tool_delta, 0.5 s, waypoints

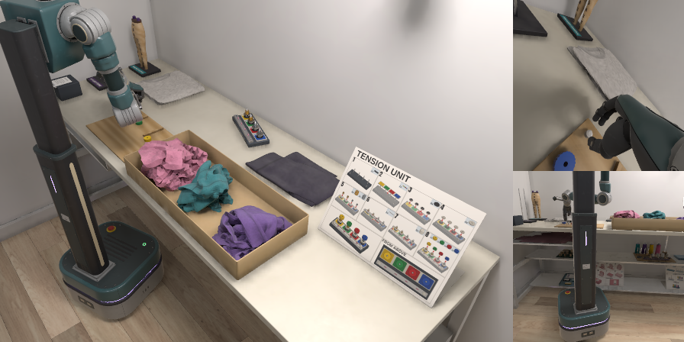R -583 984 1835, 0 100 -1, 47 1 88, 28, tips 15 25 125, 23 68 125, 6 68 125, -10 40 66, -22 39 60. Base. Camera 1827, 0 60 80, 100 0 0

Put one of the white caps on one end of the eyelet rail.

R501495508500500500501t500500500i500499500m500500500r500500500l500501500 B500500500
